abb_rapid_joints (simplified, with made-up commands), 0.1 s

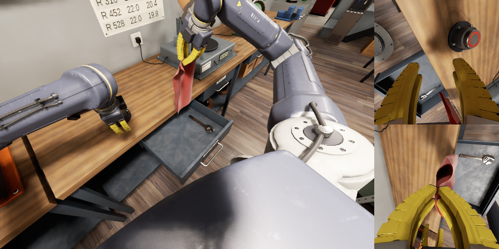R joints 73 63 -45 122 -143 126 86, 537 -367 1191, 41 8 -91, -89 -19 -42, 1. L joints 81 13 -78 120 113 -133 52, 508 -34 1063, 38 -4 -93, 92 -9 38, 67. Camera 80 -44 1477, 49 -36 -79, -59 -81 0
T_ROB_R: MoveAbsJ [73.4,63.5,-45.1,122.3,-142.5,126.0,85.9], v10, fine, tool0;
T_ROB_R: g_MoveTo 1.2;
T_ROB_L: MoveAbsJ [80.5,13.4,-78.2,119.6,112.5,-132.6,52.1], v10, fine, tool0;
T_ROB_L: g_MoveTo 67.2;

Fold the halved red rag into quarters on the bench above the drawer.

T_ROB_R: g_MoveTo 0.8;
T_ROB_L: g_MoveTo 66.6;
